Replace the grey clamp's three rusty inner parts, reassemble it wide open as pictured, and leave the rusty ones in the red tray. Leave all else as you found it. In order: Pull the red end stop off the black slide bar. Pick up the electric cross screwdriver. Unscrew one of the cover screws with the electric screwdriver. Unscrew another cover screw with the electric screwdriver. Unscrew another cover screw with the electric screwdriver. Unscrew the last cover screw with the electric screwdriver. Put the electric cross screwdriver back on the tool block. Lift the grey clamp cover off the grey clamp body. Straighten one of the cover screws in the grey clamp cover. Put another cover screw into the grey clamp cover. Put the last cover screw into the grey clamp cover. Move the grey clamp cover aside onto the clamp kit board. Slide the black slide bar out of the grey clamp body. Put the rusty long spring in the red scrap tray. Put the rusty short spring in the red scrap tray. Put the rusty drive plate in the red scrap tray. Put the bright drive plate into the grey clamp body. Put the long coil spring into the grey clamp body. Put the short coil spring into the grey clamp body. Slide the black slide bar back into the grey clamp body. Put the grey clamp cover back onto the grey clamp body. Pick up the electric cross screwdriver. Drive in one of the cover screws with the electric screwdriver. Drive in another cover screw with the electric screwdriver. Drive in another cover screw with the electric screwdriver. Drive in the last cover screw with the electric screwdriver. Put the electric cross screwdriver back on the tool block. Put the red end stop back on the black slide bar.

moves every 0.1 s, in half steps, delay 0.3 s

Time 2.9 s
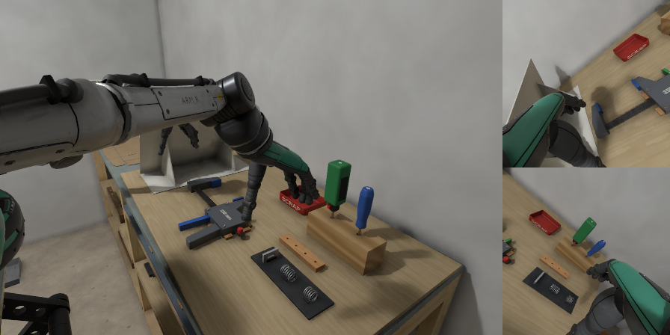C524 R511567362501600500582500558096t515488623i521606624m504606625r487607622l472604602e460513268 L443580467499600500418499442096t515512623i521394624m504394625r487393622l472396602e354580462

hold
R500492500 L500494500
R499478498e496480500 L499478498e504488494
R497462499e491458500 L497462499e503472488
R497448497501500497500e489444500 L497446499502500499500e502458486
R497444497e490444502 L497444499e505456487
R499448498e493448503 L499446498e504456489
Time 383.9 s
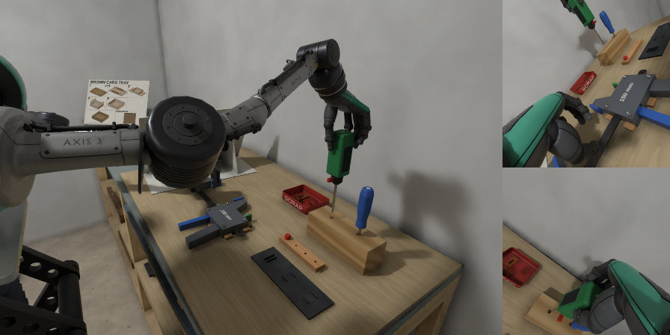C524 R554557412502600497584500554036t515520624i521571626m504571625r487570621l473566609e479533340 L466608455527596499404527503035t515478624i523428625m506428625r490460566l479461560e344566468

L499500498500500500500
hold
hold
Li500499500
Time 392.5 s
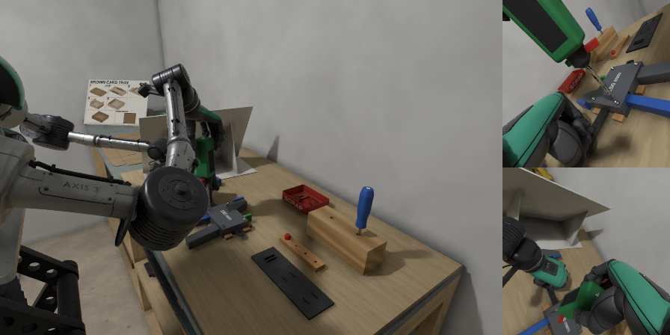C524 R469570437505600499543499590036t515520624i522571626m504571625r487570621l473566609e471557340 L467619454527596497404527509000t521456580i517452625m507457574r490460566l477462559e348568467

hold
hold
Rt503540485i498479494
hold
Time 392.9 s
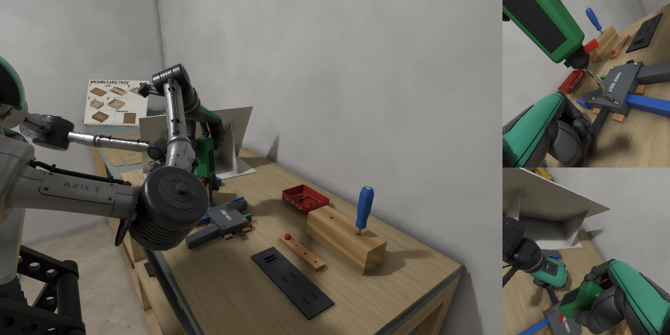C524 R469570438505600499543499590036t515520624i522571626m504571625r487570621l473566609e471557340 L467619454527596497404527509000t521456580i517452625m507457574r490460566l477462559e348568467

hold
hold
hold
Li499497500
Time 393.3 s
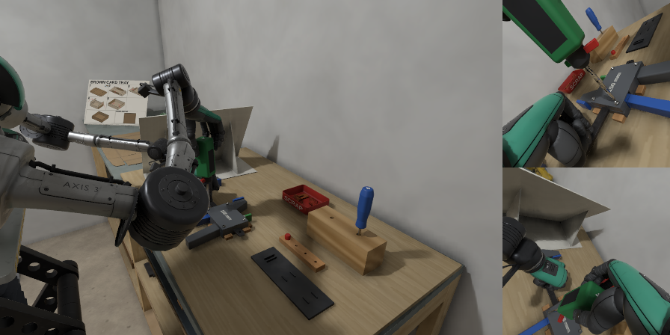C524 R469570438505600499543499590036t516520624i521571626m504571625r487570621l473566609e471557340 L467619454527596497404527509000t521456580i517452625m507457574r490460566l477462559e348568467

Li499496501
hold
Li499495501
hold
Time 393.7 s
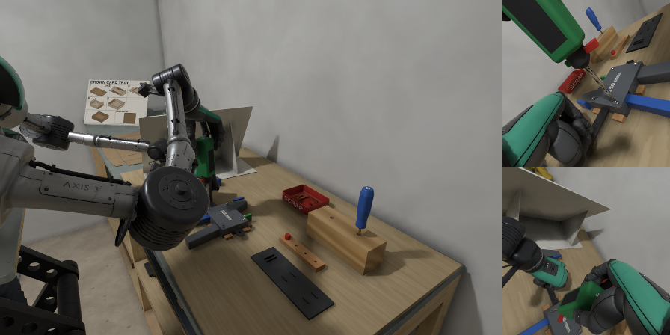C524 R469570438504600499543499590036t516521624i521571626m504571625r487570621l473566609e471557340 L467619454527596497404527509000t521456580i517452625m507457574r490460566l477462559e348568467

Li499495501
Li499494501
hold
hold
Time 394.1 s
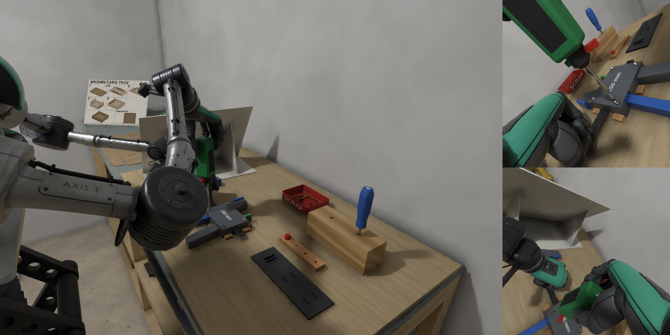C524 R469570438505600499543499590036t516521624i521571626m504571625r487570621l473566609e471557340 L467619454527596497404527509000t521456580i517451625m507457574r490460566l477462559e348568467

Li499494501
Li499493501
hold
hold
